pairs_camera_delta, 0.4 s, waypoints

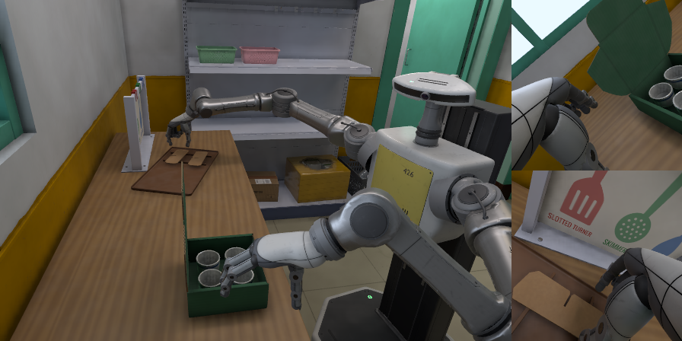R -341 -120 1531, -4 91 42, -98 -11 15, 39, tips 12 13 134, 17 89 135, 7 47 80, -11 44 71. L 13 207 599, -24 87 43, 96 27 0, 104, tips 9 10 133, 25 -112 135, 6 -113 135, -11 -113 131. Base. Camera 619, 4 -90 -43

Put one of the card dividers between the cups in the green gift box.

R: position x=+0 y=+1 z=-2 rotation rx=+0.4 ry=-0.3 rz=-0.4 grip=+1 thumb thumb_x=+0 thumb_y=+0 thumb_z=+0 index index_x=+0 index_y=+0 index_z=+0 middle middle_x=+0 middle_y=+0 middle_z=-1 ring ring_x=+0 ring_y=+0 ring_z=-1 | base forward=+0 left=+0 turn_left=+0.0
